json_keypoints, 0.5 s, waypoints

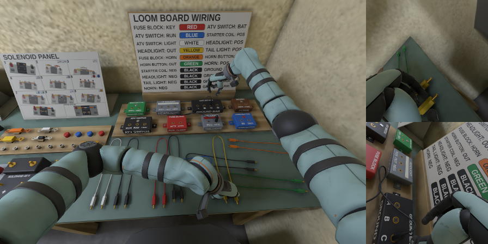R 683 -180 123, 5 -3 -100, 60 80 0, 13, tips 13 22 105, 13 57 105, 5 37 63. L 257 -149 6, -1 1 -100, -4 100 1, 10, tips 14 -23 90, 15 -56 92, 6 -36 62. Base. Head -3 43. Camera 123 -5 544, 67 -4 -74, -5 -100 0
{"right": {"points": [677.5, -176.3, 242.5, 673.2, -193.2, 122.6, 692.8, -167.0, 122.7], "thumb": [12.7, 21.6, 104.7], "index": [12.5, 57.0, 105.3], "middle": [5.5, 36.8, 62.6]}, "left": {"points": [257.3, -149.9, 126.4, 256.0, -134.2, 6.4, 257.0, -164.4, 6.3], "thumb": [14.5, -23.3, 90.5], "index": [14.7, -56.0, 91.6], "middle": [5.6, -36.4, 61.8]}, "base": [0.0, 0.0, 0.000], "head": [-0.052, 0.749]}

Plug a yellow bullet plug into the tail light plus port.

{"right": {"points": [677.6, -176.5, 242.4, 673.2, -193.6, 122.5, 692.9, -167.3, 122.6], "thumb": [12.6, 21.7, 104.7], "index": [12.4, 56.7, 105.2], "middle": [5.5, 36.9, 62.5]}, "left": {"points": [257.1, -149.9, 117.1, 255.7, -134.1, -2.8, 256.8, -164.4, -3.0], "thumb": [14.5, -23.1, 90.6], "index": [14.7, -56.1, 91.7], "middle": [5.6, -36.4, 61.9]}, "base": [0.2, 0.0, 0.000]}
